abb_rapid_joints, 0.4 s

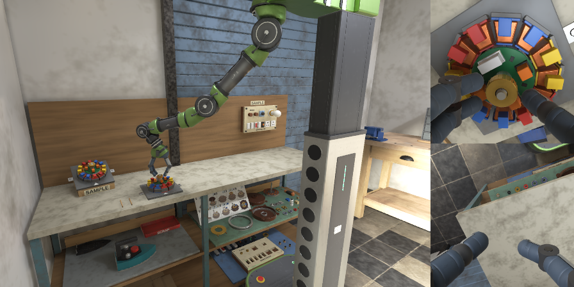R joints 43 -7 138 -35 -106 -137, 268 -477 319, 0 0 -100, 24 97 0, 66, tips 0 -21 146, 12 104 128, -12 21 147. L joints 48 36 39 5 -112 8, 429 602 93, 3 5 -100, -56 -82 -5, 34, tips 0 26 146, 12 -25 147, -12 -25 147. Torso joints 801. Base. Camera -700 905 519, 85 -48 -23, -49 -87 -1
T_ROB_R: MoveAbsJ [43.2,-6.8,137.8,-35.3,-105.6,-136.6], vmax, fine, tool0;
T_ROB_R: g_MoveTo 66.4;
T_ROB_R: Set_thumb [0.0,-21.2,145.6];
T_ROB_R: Set_index [11.5,103.7,128.1];
T_ROB_R: Set_middle [-11.5,21.0,147.0];
T_ROB_L: MoveAbsJ [48.3,36.1,39.5,4.6,-112.0,7.7], vmax, fine, tool0;
T_ROB_L: g_MoveTo 33.9;
T_ROB_L: Set_thumb [0.0,26.0,145.6];
T_ROB_L: Set_index [11.5,-25.0,147.0];
T_ROB_L: Set_middle [-11.5,-25.0,146.9];
Set_torso [801.5];
Set_base [0.0,0.0,0.0];

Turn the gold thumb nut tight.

T_ROB_R: g_MoveTo 65.8;
T_ROB_R: Set_thumb [0.0,-21.4,145.8];
T_ROB_R: Set_index [11.5,104.0,128.4];
T_ROB_R: Set_middle [-11.5,20.9,147.0];
T_ROB_L: MoveAbsJ [53.3,27.4,54.2,33.6,-97.9,64.6], vmax, fine, tool0;
T_ROB_L: g_MoveTo 34.0;
T_ROB_L: Set_thumb [0.0,26.1,145.6];
T_ROB_L: Set_index [11.5,-24.5,146.9];
T_ROB_L: Set_middle [-11.5,-24.3,146.7];
Set_base [0.1,-0.2,0.0];
